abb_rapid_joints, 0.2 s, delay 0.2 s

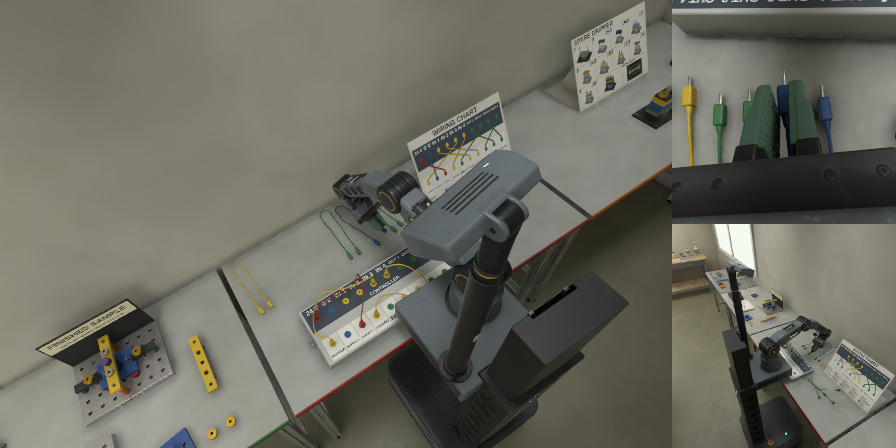R joints -9 71 62 -5 106 -4, 478 46 68, -83 -22 -52, -25 97 -1, 12. Torso joints 581. Base. Camera -258 479 1287, 55 -20 -81, -51 -85 -13
MoveAbsJ [-8.7,70.6,61.8,-5.5,106.3,-4.4], vmax, fine, tool0;
g_MoveTo 11.7;
Set_torso [581.4];
Set_base [0.0,0.0,0.0];

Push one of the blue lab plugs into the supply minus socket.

MoveAbsJ [-11.3,45.4,80.5,-8.5,102.8,1.4], vmax, fine, tool0;
g_MoveTo 0.0;
